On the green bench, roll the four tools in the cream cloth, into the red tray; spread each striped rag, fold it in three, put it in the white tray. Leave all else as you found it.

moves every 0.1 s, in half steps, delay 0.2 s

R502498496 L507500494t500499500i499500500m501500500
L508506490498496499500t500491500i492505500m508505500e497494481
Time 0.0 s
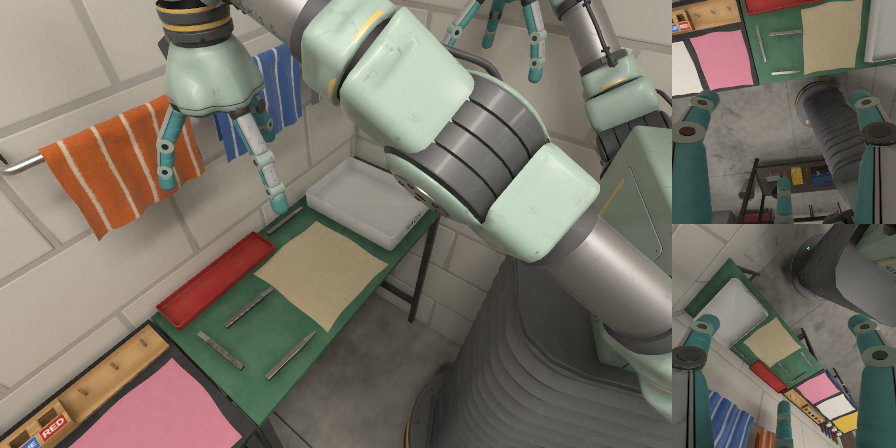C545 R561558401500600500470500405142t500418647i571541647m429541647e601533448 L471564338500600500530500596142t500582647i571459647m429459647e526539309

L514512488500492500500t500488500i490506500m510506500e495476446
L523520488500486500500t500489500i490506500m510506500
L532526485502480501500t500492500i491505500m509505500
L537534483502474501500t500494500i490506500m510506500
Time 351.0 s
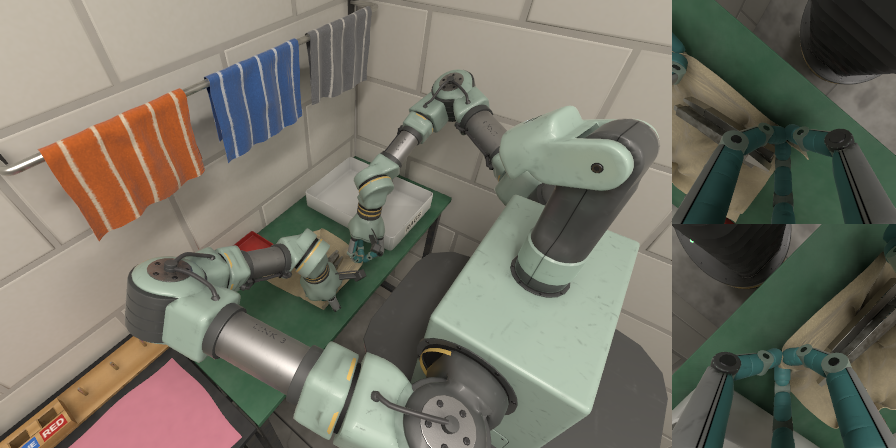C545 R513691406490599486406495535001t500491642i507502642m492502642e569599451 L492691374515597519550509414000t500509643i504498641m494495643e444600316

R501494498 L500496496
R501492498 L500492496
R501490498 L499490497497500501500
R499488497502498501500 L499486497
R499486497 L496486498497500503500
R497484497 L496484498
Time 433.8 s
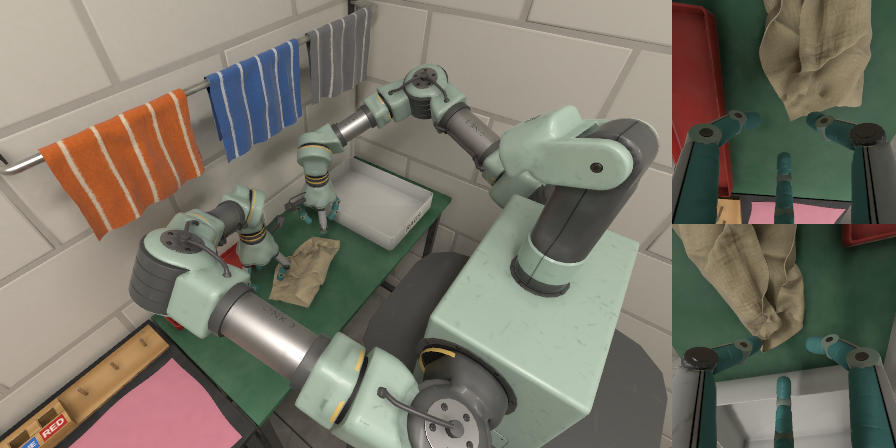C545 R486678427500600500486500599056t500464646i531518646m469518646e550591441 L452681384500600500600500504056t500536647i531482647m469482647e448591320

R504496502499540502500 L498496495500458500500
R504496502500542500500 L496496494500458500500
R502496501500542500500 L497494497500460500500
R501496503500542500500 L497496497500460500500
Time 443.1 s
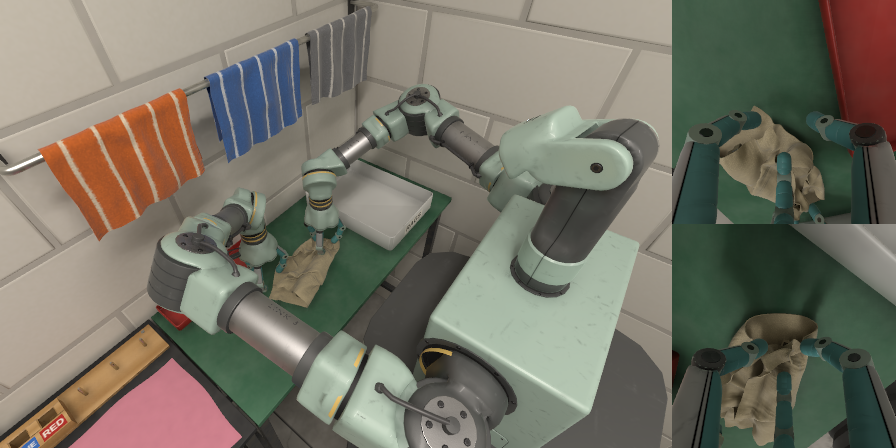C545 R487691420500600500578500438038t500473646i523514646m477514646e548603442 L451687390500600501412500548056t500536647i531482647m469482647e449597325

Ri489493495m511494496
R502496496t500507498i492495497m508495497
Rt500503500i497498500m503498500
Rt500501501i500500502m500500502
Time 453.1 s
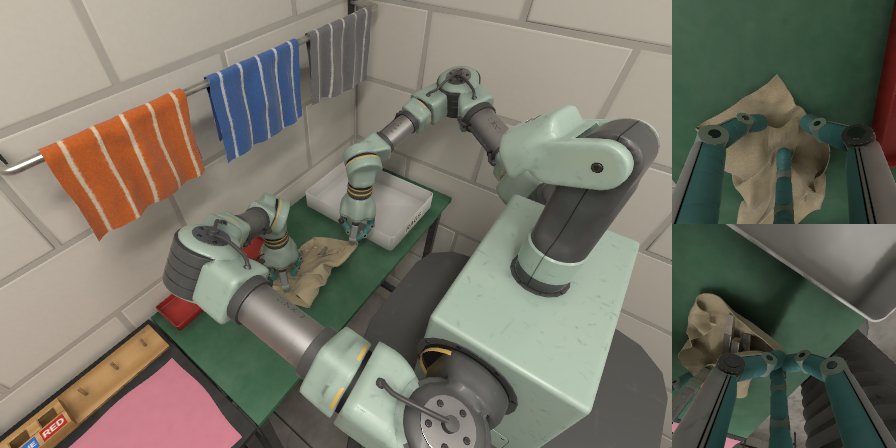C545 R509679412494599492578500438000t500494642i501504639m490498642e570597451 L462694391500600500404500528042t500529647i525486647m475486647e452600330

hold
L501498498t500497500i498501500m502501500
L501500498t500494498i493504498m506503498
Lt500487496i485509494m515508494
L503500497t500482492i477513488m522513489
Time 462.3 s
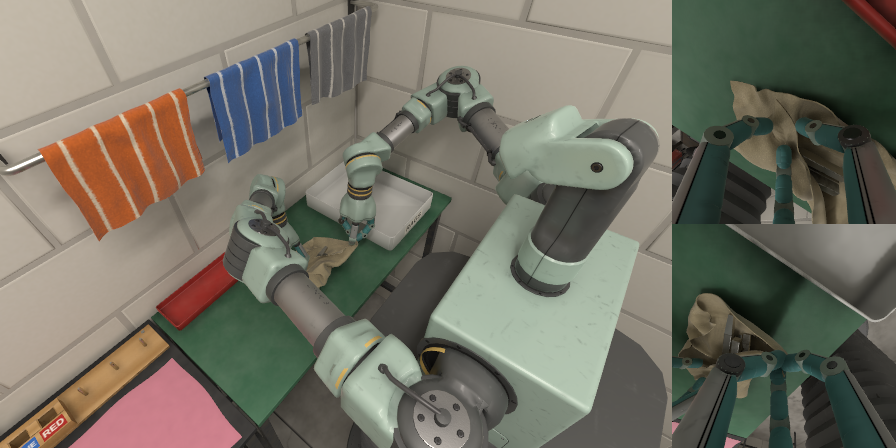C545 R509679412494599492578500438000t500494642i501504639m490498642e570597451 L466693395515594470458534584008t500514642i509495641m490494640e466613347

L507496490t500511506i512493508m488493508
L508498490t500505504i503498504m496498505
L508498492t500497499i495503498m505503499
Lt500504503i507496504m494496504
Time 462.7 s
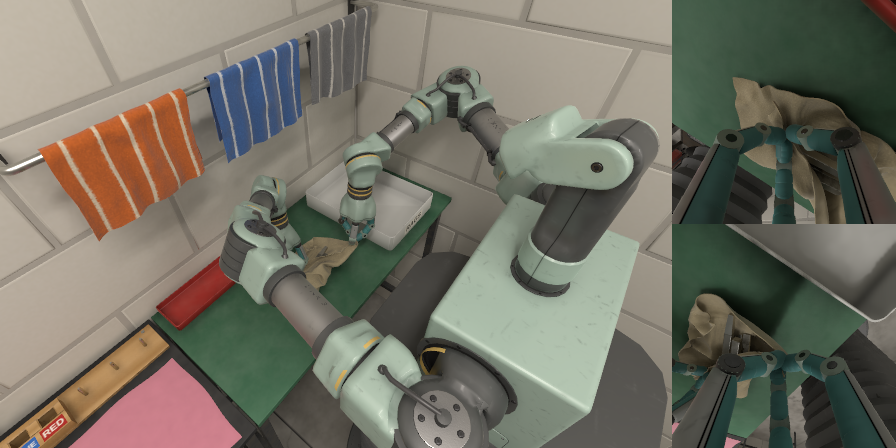C545 R509679412494599492578500438000t500494642i501504639m490498642e570597451 L467693394515594470458534584010t500516644i509494643m489494643e465612346

Lt500504503
Lt500507504
hold
hold
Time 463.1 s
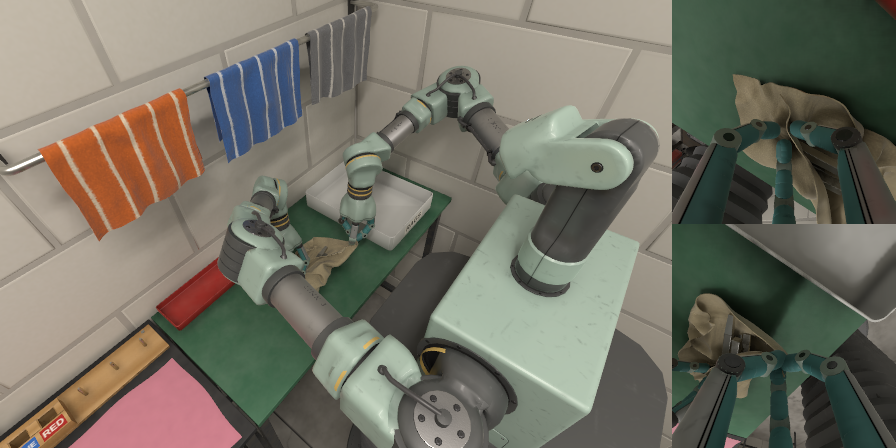C545 R509679412494599492578500438000t500494642i501504639m490498642e570597451 L467693394515594470458534584019t500518646i515492646m485492646e464612346

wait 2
L502498494t500497499i497502499m502501499
L502500494t500492497i491505496m508505496
Lt500486493i483510490m516510491
L502500494t500482491i478512486m521512487
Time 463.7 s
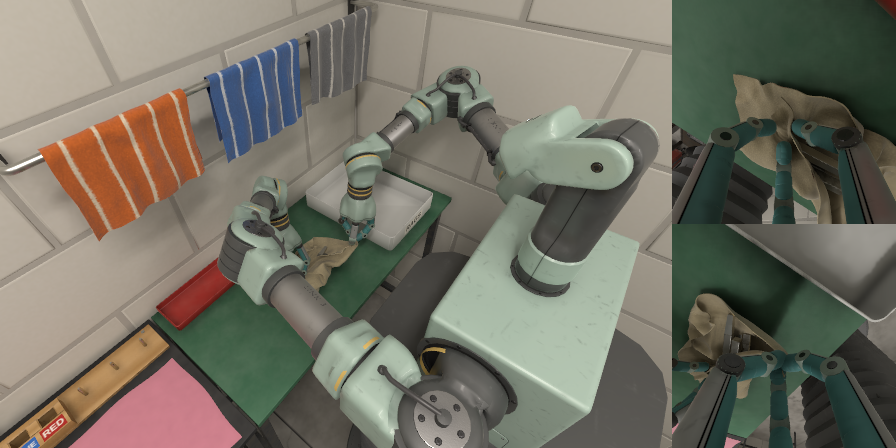C545 R509679412494599492578500438000t500494642i501504639m490498642e570597451 L467694394515594470458534584016t500516646i514492646m486492645e464612346

L502498494t500489495i487508492m513507492
Lt500489494i487508491m514508491
L504496495
Lt500490495i488508492m512507492
Lt500482489i479512483m521512483
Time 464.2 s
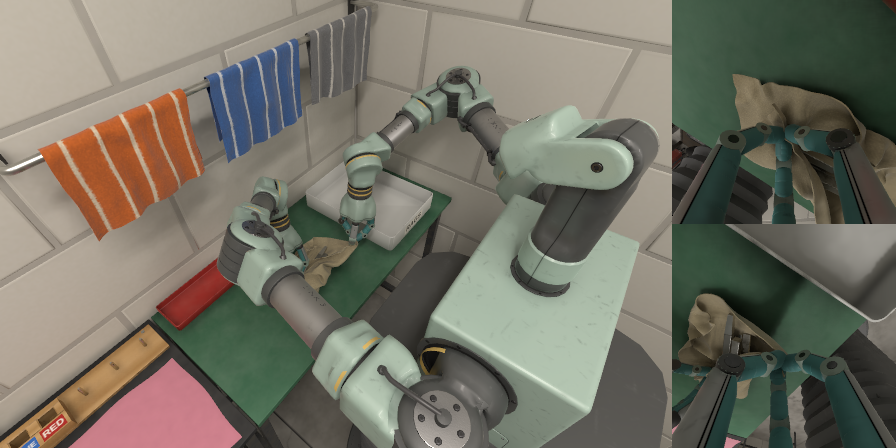C545 R509679412494599492578500438000t500494642i501504639m490498642e570597451 L467694393515594470458534584000t500509643i505496642m494496642e464612345

Lt500477485i474516477m526515477
Lt500477484i473516475m527516475
Lt500477484
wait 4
L502494494502498501500
L503488493503496503500
R499496497 L504482491505494504500
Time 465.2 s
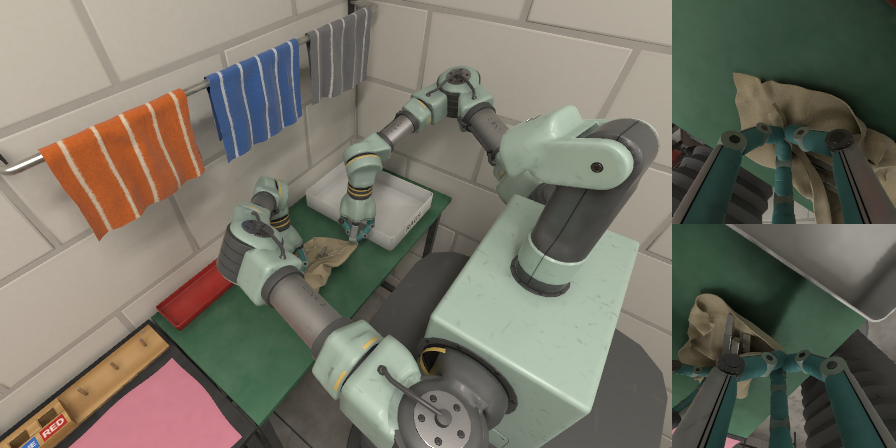C545 R509679412494599492578500438000t500494642i501504639m490498642e570597451 L468694393515594470458534584000t500508643i505496642m494496642e464612345

L505476489506492507500
L505474487508488508500
R499496497 L509470484508486508500
R498496499503500499500 L510470482508486508500
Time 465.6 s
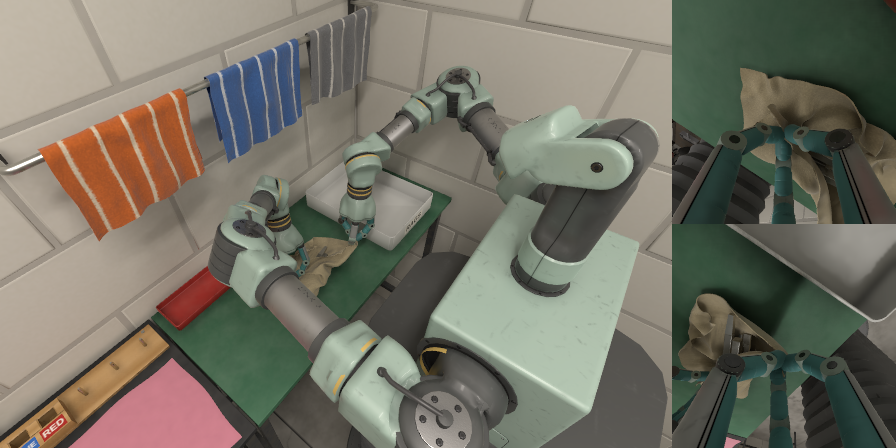C545 R509679413494599492578500438000t500494642i501504639m490498642e570597451 L468691392513595473453530583000t500508643i505496642m495496642e461608342

R496496498 L512470481508486508500
L513472479508486508500
R499496497 L516472478510486507500
R498494499 L516474477510486507500
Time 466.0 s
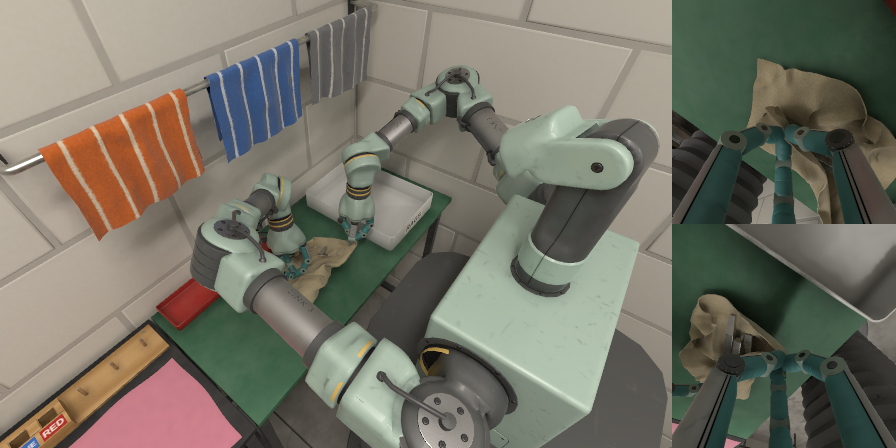C545 R508679413494600493578500438000t500494642i501504639m490498642e569596450 L470685390510597480444523580000t500509643i505496642m495496642e457603337

L520474474510486507500
L520474474508486506500
R499496497503500499500 L521476472508488506500
R497496497 L521478472508486508500
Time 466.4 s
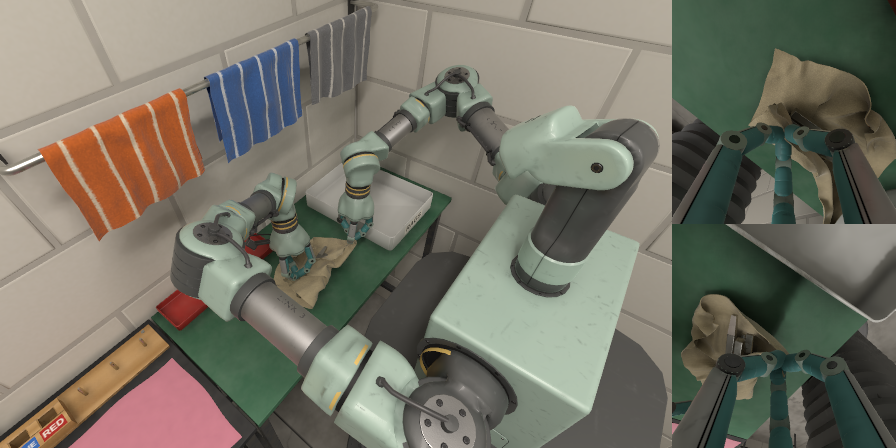C545 R508678413494600493578500438000t500494642i501504639m490498642e569596450 L473682386508599485437516576000t500509643i505496642m495496642e453599331

R496496498 L521482470508486508500
L521484470508486506500
R498496499 L521484470508486506500
L524486469509486504500
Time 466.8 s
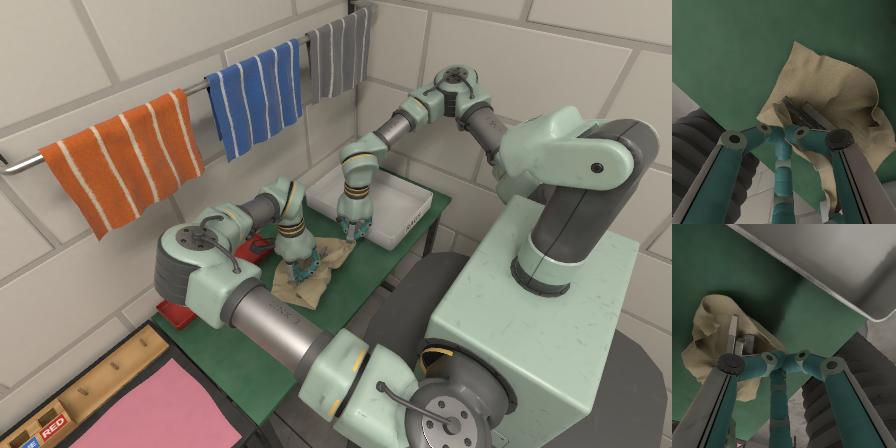C545 R507678413495600494578500438000t500494642i501504639m490498642e568596450 L476679382505599491431510572000t500509643i505496642m495496642e450595326

R499494497 L524488469508486506500
R499494497 L524490469509486504500
R498496499503500499500 L522490473508488506500
R498496499 L518492477507490503500
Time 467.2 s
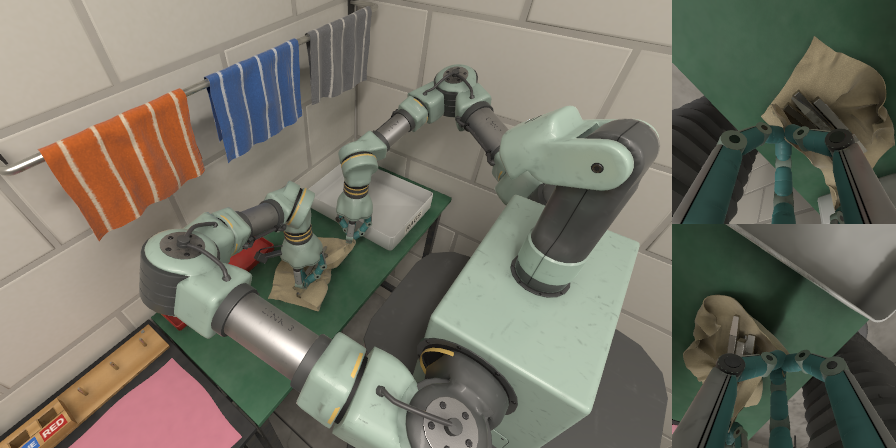C545 R507678413495600494578500438000t500494642i501504639m490498642e568595450 L480677377502600496425504566000t500509643i505496642m495496642e448593321

L514494482506494502500
L509496489502496501500
hold
L502498496
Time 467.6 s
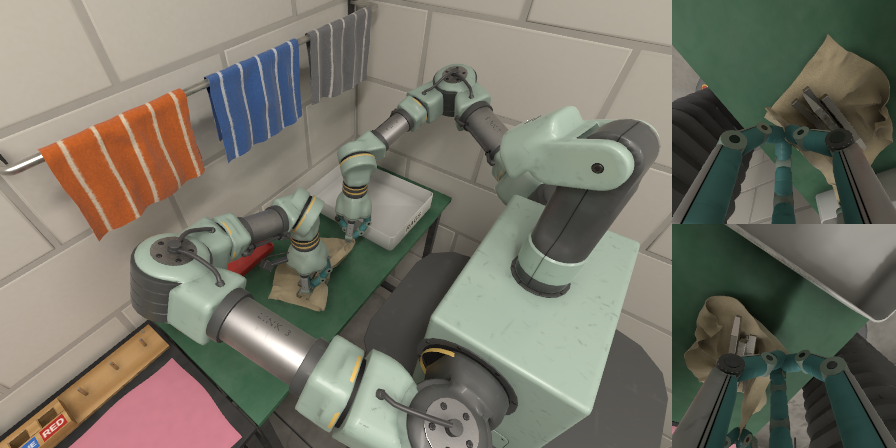C545 R507677413496600495578500438000t500494642i501504639m490498642e567595449 L482676374500600500422500562000t500509643i505496642m495496642e447592319

hold
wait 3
R500498496
L501498498502500501500
hold
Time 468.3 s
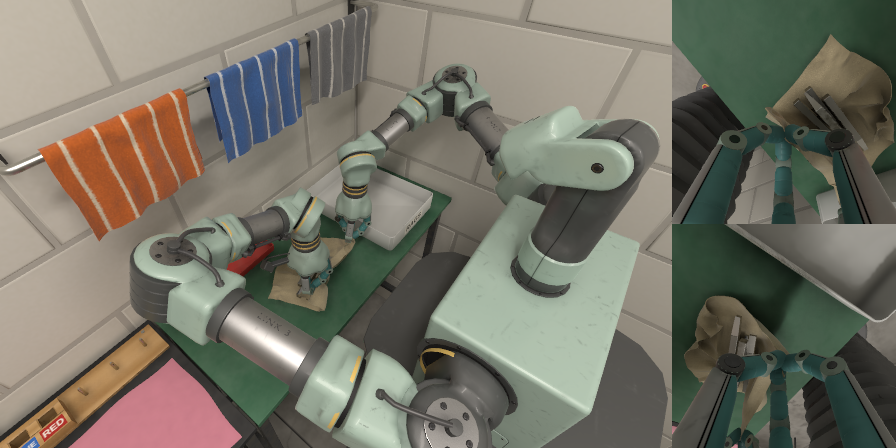C545 R507677413496600495578500438000t500494642i501504639m490498642e567595449 L482676374500600500422501562000t500509643i505497642m495496642e447592319

hold
hold
R501494498 L501494498
R499492497502500501500 L499492497501500503500
R498488499504500502500 L497488501503500503500
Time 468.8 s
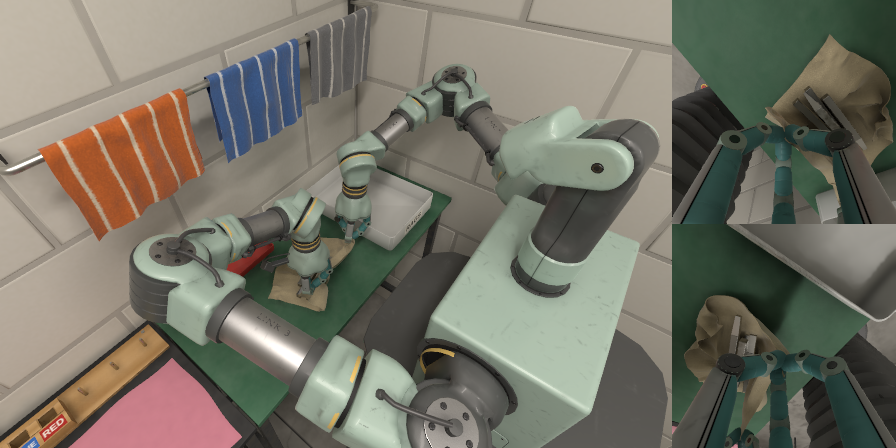C545 R507678413496600495578500438000t500494642i501504639m490498642e567595449 L482676374500600500422500562000t500509643i505497642m495496642e447592319

R498484499505500504500 L496484500504500506500
R498482499507500505500 L495482502504500506500
R496480500507500505500 L493480501504500506500
R496480500507500503500 L492478503504500506500
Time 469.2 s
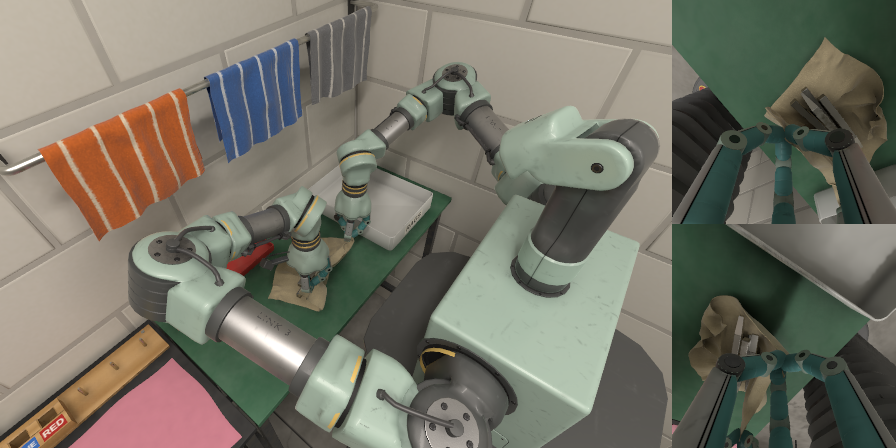C545 R506675414493600498578504438000t500494642i501504639m490498642e567593449 L481674375497600502422496562000t500509643i505497642m495496642e447590319

R496478500507500503500 L492478503506500507500
R496478500507500503500 L492478503506498507500
R496478500507500505500 L495480502506498507500
R496480500507500505500t500521485 L494480504506500507500
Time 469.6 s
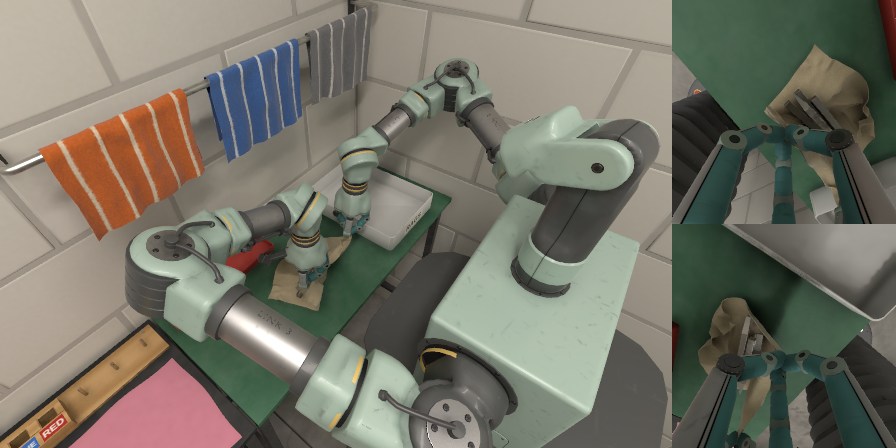C545 R505672414492600501578507438000t500494642i501504639m490498642e567591448 L480671376494600505422492562000t500509643i505497642m495496642e448588318

R496480500507500505500 L494480504506500507500
R497482501507500503500t500496504i512503507m497510504 L495482502
L496488498503500503500
Rt500497504
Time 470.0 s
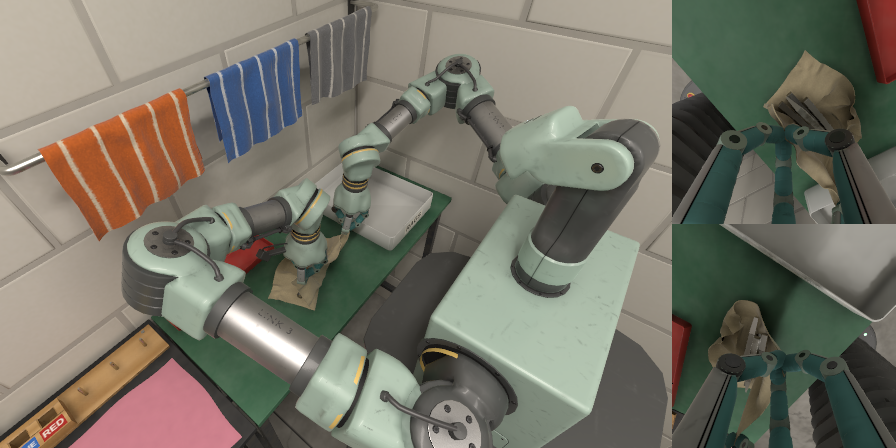C545 R504669415489599505578512438000t500494643i501504640m490498643e567589448 L479668377490599508422487561000t500509643i505497642m495496642e448585317

Rt500501502i507502503m498505502
Rt500503501
Rt500505500
Rt500503499i497499499m503499499
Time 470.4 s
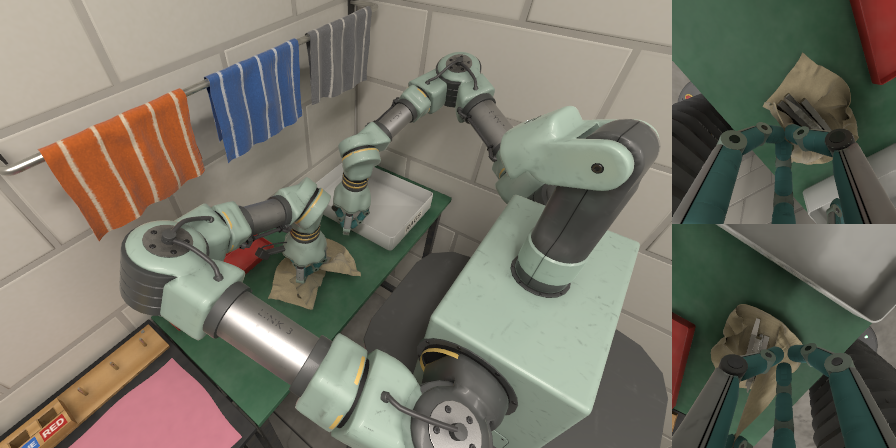C545 R504669415489599506578513439008t500492647i512507646m488507646e567588448 L478668377489599508422486561000t500509643i505497642m495496642e448585317

Rt500514491i482489489m518489489
Rt500501500i497498500m504498500
Ri499499502m501499502
Ri500499502m501499502
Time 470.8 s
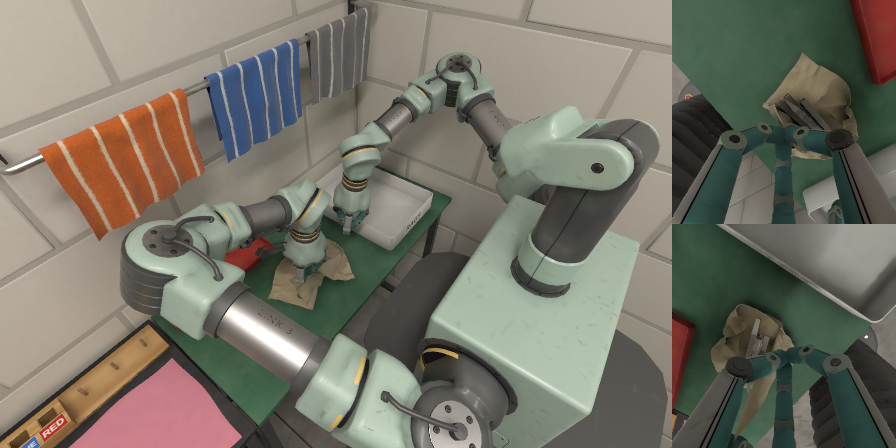C545 R504669415489599506578513439001t500496646i509505645m491505646e567588448 L478668377489599508422486561000t500509643i505497642m495496642e448585317

Ri497498500m504498500
Ri495497500m505497500
Rm505497499
Rt500504498i496498498m505497497
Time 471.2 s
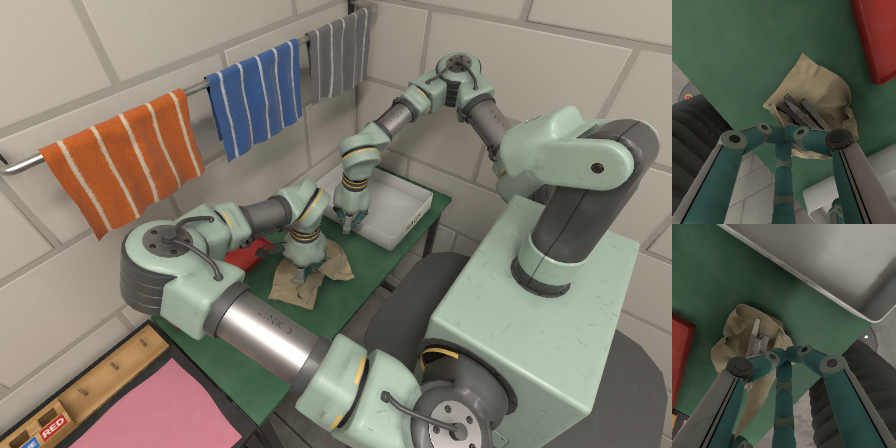C545 R504669415489599506578513439000t500494647i508505648m492505648e567588448 L478668377489599508422486561000t500509643i505497642m495496642e448585317

Rt500506497i494497496m507496496
hold
hold
hold
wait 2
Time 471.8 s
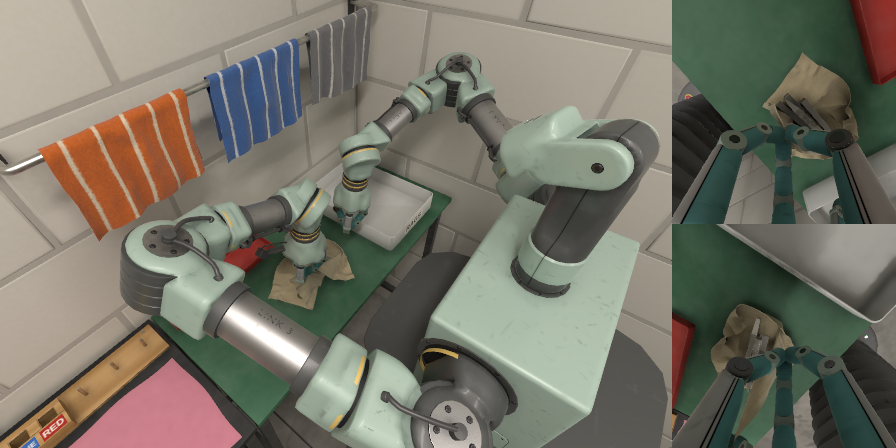C545 R504669415489599506578513439000t500494647i507504647m493504647e567588448 L478668377489599508422486561000t500509643i505497642m495496642e448585317

Rt500503498i496498498m505497497
R500500496t500493500i504503500m496503500
R500502496499500497500t500481500i518511501m481511501
R500506496t500471500i526515500m473516500
R499506497500500496500t500472499i524513499m476514499
R499508497500500496500i515508499
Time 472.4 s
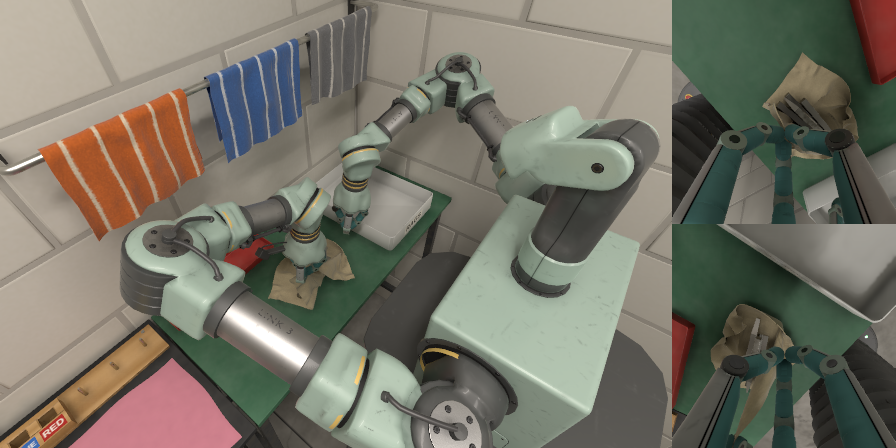C545 R504669415490599506578512439019t500483647i515509647m485509648e566588447 L478668377489599508422486561000t500509643i505497642m495496642e448585317

R498506495500500496500m494503499
R498508495498500495500
R498506495
R500506496
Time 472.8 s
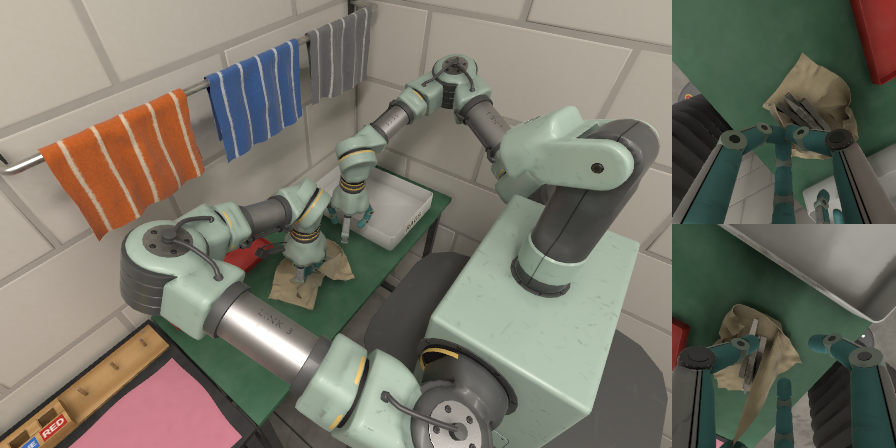C545 R504671415492600506578510439063t500460646i534520647m466520647e564589447 L478668377489599508422486561000t500509643i505497642m495496642e448585317

R499504497499500497500
hold
hold
R502498496
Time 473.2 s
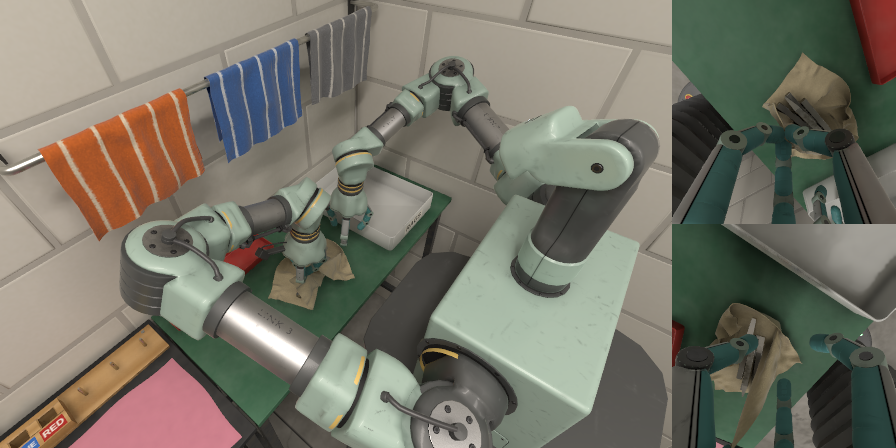C545 R503672414494600504578507438064t500460646i534520647m466520647e563590447 L478668377489599508422486561000t500509643i505497642m495496642e448585317

R502498496
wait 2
R502498496500504500500t500504500i496498500m504498500 L502498496501500498500
R500498496500510500500 L500500496
R501500492498518499500t500504500i496497500m504497500 L500502494502500496500
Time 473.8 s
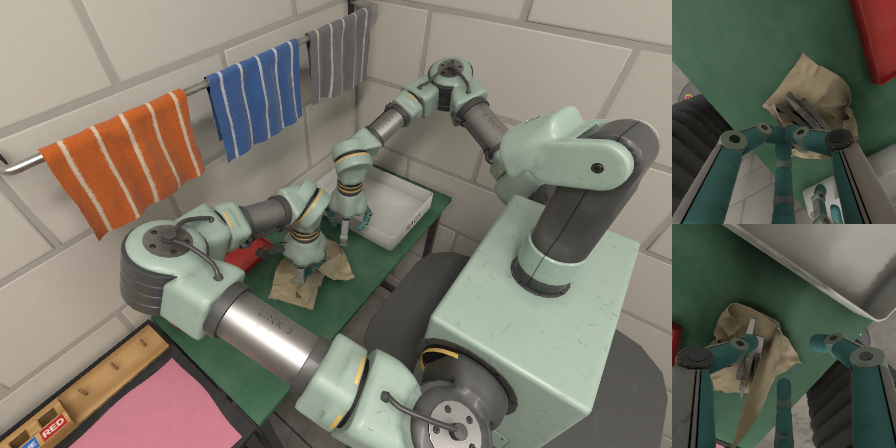C545 R503673414494600504578507438064t500460646i534520647m466520647e563590447 L478668377489599508422486561000t500509643i505497642m495496642e448585317

R500502489498524499500i497498499m503498499 L499504491502500496500
R501504487497528497500t500509498i488493496m512493496 L500506489502500494500
R499506487497530497500t500502500i496498499m503498499 L500506489502500494500
R500506485497532497500t500508498i490494497m510494497 L498508488501500492500
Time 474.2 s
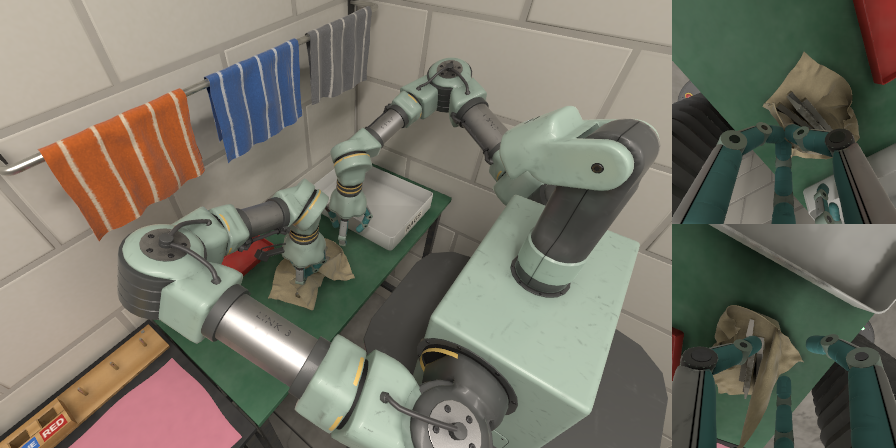C545 R503673413495600504571506430053t500465646i530517646m470517646e562591447 L478669376491599509422488561000t500509643i505497642m495496642e447586315

R500508485496534498500t500497501i505503502m495503502 L498506488501500492500
R501510483498534499500t500497501 L498506488501500492500
R501512483496534498500 L499506491502500494500
R501512481496534498500 L500508489502500494500
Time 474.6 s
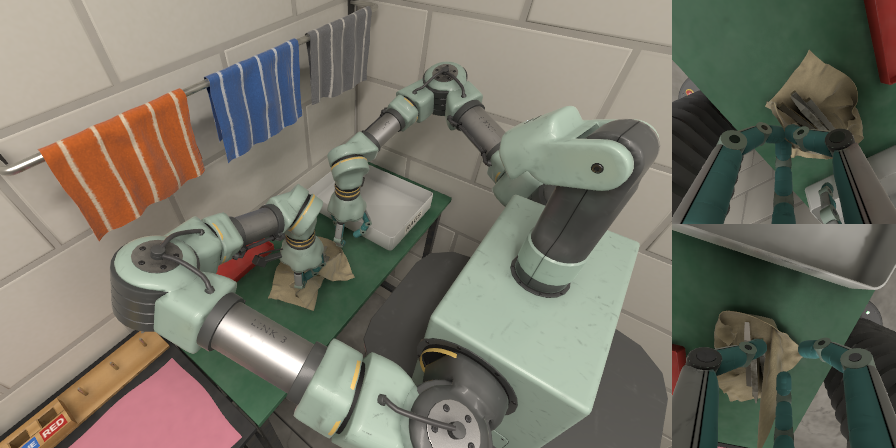C545 R503675411498600502555503416045t500468646i526515646m474515645e560594447 L478670375496599510421491561000t500509643i505497642m495496642e445589312

R500512480496534498500 L500508489502500494500
R500514480497534497500 L500508489501500492500
R500514480499532497500 L499506491501502492500
R500516480499534497500 L498508490503502493500
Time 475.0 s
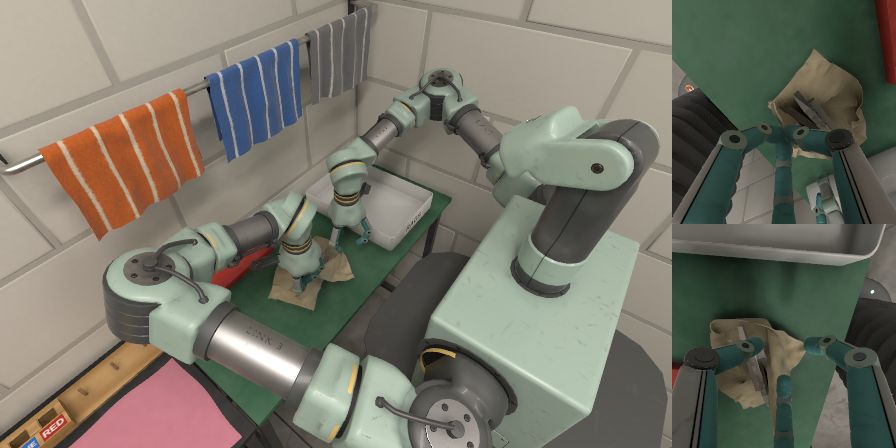C545 R503677408499600501539501408051t500466646i529517646m471516646e558597446 L478672373499599511421493561000t500509643i505497642m495496642e443591310

R500516478499534497500 L498508488503500493500
R499518476497534497500 L498508488502500494500
R500520474497532497500 L500506489502500494500
R500524474497532497500 L499506491502500494500
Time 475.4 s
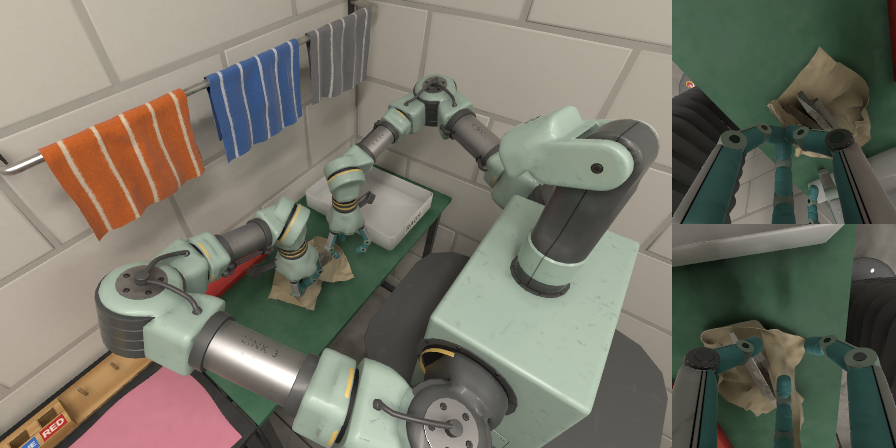C545 R503680405501600500520500402051t500466646i529517646m471516646e555601446 L477674372504599512421496561000t500509643i505497642m495496642e442594307

R500526474499532497500e476526490 L499506491501500492500
R500524474499532497500e480520491 L499508491501500492500
R499522476499528497500e482522492 L499506491
R500518478499524497500 L499504491502500496500
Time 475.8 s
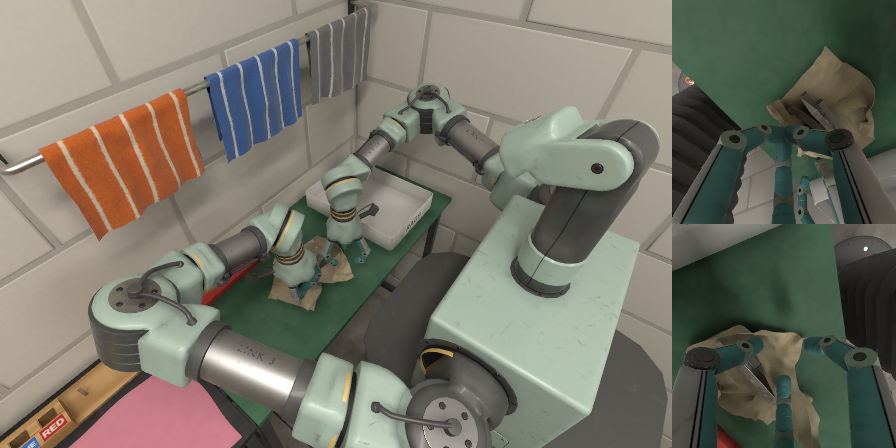C545 R502685400503600498498498400051t500466646i529517646m471516646e552605444 L477675371509599513421499562000t500509643i505497642m495496642e440596304

R500514485499518497500 L500502494502500496500
R500508489
hold
hold
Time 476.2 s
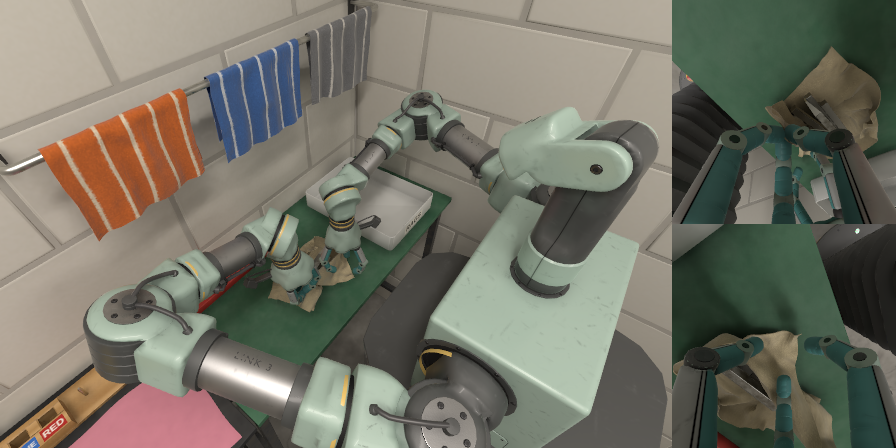C545 R502688397504600497486498401051t500466646i529517646m471516646e550608444 L477676370511598514421500562000t500509643i505497642m495496642e439598302

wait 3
R502496501
L503498499
hold
R503498499
hold
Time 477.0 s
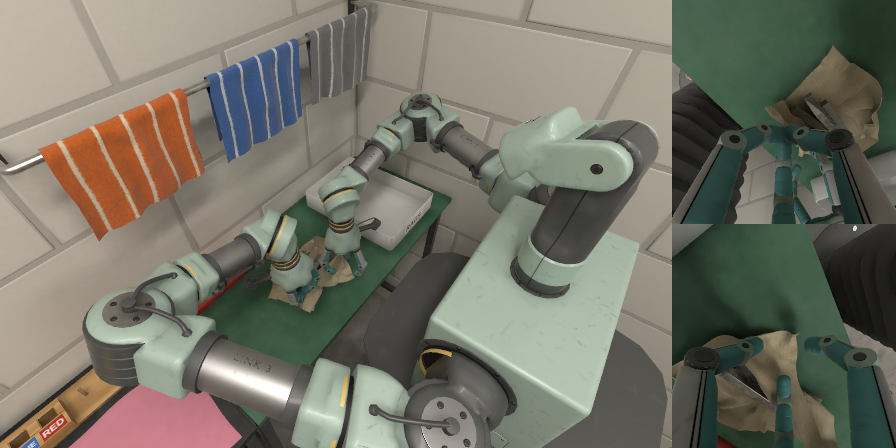C545 R502689397504600497486497401051t500466646i529517646m471516646e550608444 L477676370511598514421500562000t500509643i505497642m495496642e439598302

hold
R502504496
R500510494
R501514492
R501514492
R501514492
